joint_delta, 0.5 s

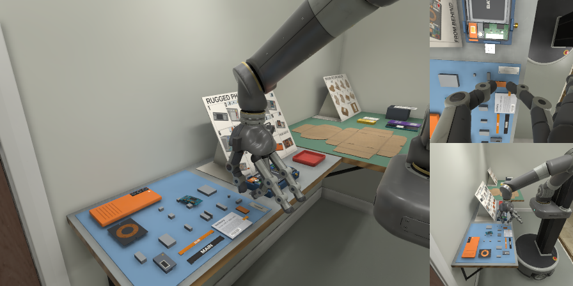R joints -91 46 -81 127 37 69 141, 430 179 862, 0 0 -100, -100 6 0, 18, tips 0 -21 176, 30 124 157, 0 20 178, -30 125 157. Torso joints 671. Base. Camera 131 664 1183, 61 -72 -33, -76 -65 -1

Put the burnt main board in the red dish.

R601439470550462456386501t500500500i500500500m500500499r500500500 T502 B500500500
